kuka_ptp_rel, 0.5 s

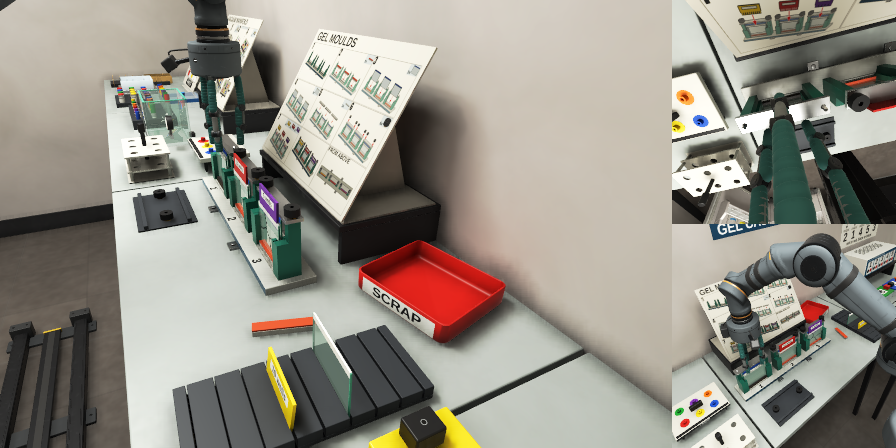R joints -11 -20 44 77 -19 69 -18, 596 255 123, 0 0 -100, 50 -87 0, 56. Torso joints 751. Base. Camera 410 -656 399, 40 79 -47, 90 -44 2

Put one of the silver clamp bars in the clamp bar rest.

GRIP(34.5)
